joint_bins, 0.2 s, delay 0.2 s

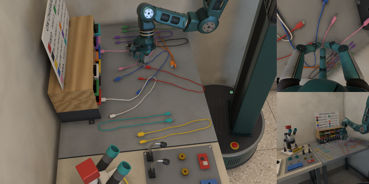R joints -15 8 108 26 -109 84, 440 108 66, 29 -17 -94, 42 -86 29, 9, tips 0 -13 152, 11 6 152, -10 6 152. Torso joints 680. Base. Camera 245 1081 1058, 13 -61 -78, -99 -14 -6

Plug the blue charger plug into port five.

131 152 86 137 124 78 22 128 128 128 128 128 128 128 128 128 128 128 128 128
